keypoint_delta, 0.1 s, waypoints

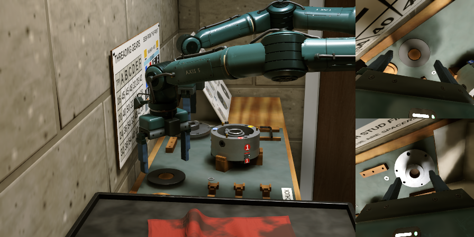R 26 427 1432, 0 100 0, 23 0 97, 72. L -42 442 1085, 0 100 0, 80 0 60, 108. Base. Camera 505, -1 30 96, 100 3 0

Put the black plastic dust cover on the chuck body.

R501501500499500500499500500 L500500500499500501501499499 B500500500
